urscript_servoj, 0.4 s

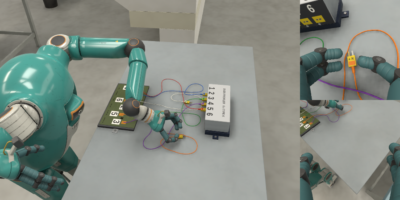R joints -42 47 106 133 -41 86 -113, 187 -404 268, 63 43 -64, 54 -84 -3, 126, tips 0 -75 146, 12 74 147, -12 74 147. L joints 110 27 -92 100 -145 85 -1, 577 -57 32, 79 1 -62, -20 -95 -26, 22, tips 0 20 129, 12 -19 130, -12 -19 130. Torso joints 421. Base. Camera 508 -937 923, -4 78 -63, 100 1 -5
servoj([-0.7251, 0.8260, 1.8565, 2.3226, -0.7243, 1.5055, -1.9743]) # right
rq_move(0) # right
set_thumb([0.000, -0.075, 0.146]) # right
set_index([0.012, 0.074, 0.147]) # right
set_middle([-0.012, 0.074, 0.147]) # right
servoj([1.9154, 0.4688, -1.6023, 1.7432, -2.5282, 1.4768, -0.0170]) # left
rq_move(210) # left
set_thumb([0.000, 0.020, 0.129]) # left
set_index([0.012, -0.019, 0.130]) # left
set_middle([-0.012, -0.019, 0.130]) # left
set_torso([0.421])
set_base([0.000, 0.000, 0.0000])

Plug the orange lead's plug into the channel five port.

servoj([1.8925, 0.4508, -1.6139, 1.7138, -2.5454, 1.4693, -0.0033]) # left
rq_move(211) # left
set_thumb([0.000, 0.020, 0.130]) # left
